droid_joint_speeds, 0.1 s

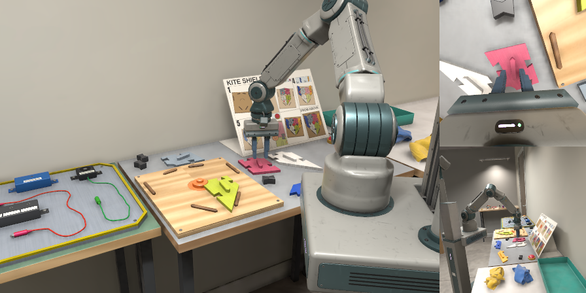R joints 91 49 38 108 -46 41 -129, 291 -433 50, 0 1 -100, 97 23 0, 28. Torso joints 597. Base. Camera 238 807 569, 14 -92 -37, -99 -15 -1

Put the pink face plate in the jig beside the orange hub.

[-0.01, 0.00, 0.00, 0.00, 0.00, 0.00, 0.01, 0.75, 0.000, 0.000, 0.000, 0.00]
